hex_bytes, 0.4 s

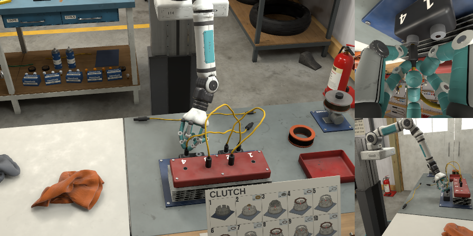R 40 1048 1187, -30 76 -58, 24 -52 -82, 26, tips 0 -31 147, 26 -8 108, 7 8 147, 12 -17 93, -10 -4 147. Base. Camera 1164, 0 61 79, 100 0 0

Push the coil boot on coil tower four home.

8007FE7FB800800800D7A80080080080080080077D7767808008008008B7854775800800800
